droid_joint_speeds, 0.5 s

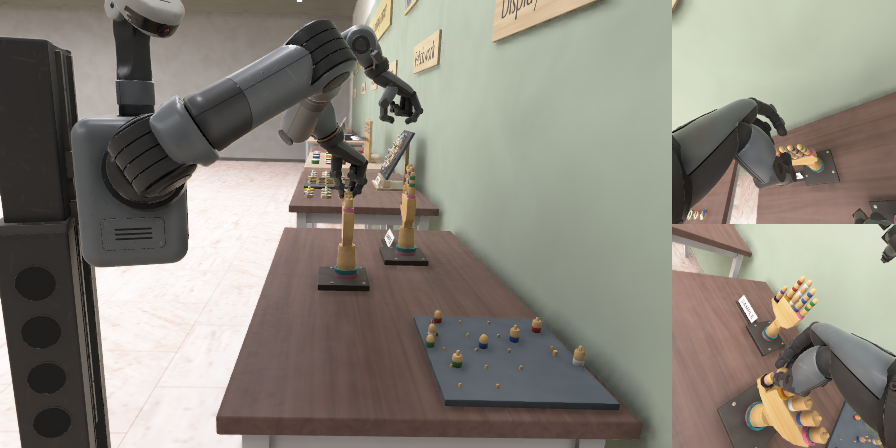R joints 121 30 -96 105 79 -62 93, 515 171 954, -1 1 -100, 97 24 0, 5, tips 18 36 123, 24 58 124, 6 58 124, -14 43 56. L joints 98 65 -61 70 -98 85 -151, 658 196 1123, 0 0 -100, -100 -3 0, 14, tips 17 -25 107, 26 -68 110, 6 -44 75, -13 -40 67. Torso joints 511. Base. Camera 130 -974 1156, 29 93 -23, 96 -29 3

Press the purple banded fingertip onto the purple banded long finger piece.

[-0.02, -0.02, -0.01, 0.00, -0.03, 0.01, 0.02, 1.00, -0.001, 0.002, 0.001, 0.000, -0.002, 0.001, 0.000, 0.000, 0.000, 0.000, 0.000, 0.000, 0.00, 0.00, 0.00, 0.00, 0.00, 0.00, 0.00, 0.85, 0.000, 0.000, 0.000, 0.000, 0.000, 0.000, 0.000, 0.000, 0.000, 0.000, 0.000, 0.000, 0.000, 0.000, 0.000, 0.000]
